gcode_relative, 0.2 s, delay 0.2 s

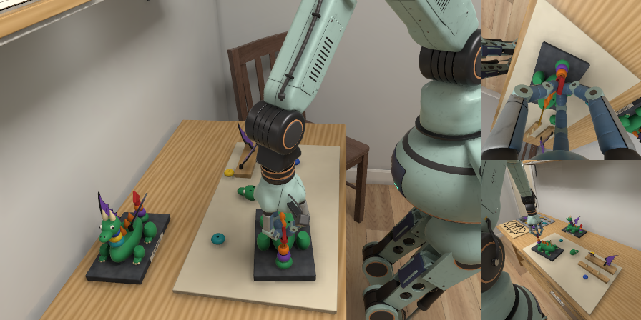R 327 342 128, -1 -10 -99, 100 5 -1, 4, tips 0 -12 146, 5 5 144, -9 6 145. Base. Camera 243 934 684, 22 -81 -54, -98 -20 -8

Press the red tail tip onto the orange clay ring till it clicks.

G91 G1 X0.1 Y0.3 Z-0.4 A0.0 B0.0 C0.0 S12.5
M100 (index) 1.2 -0.1 1.1
M100 (middle) 0.0 -1.1 0.0
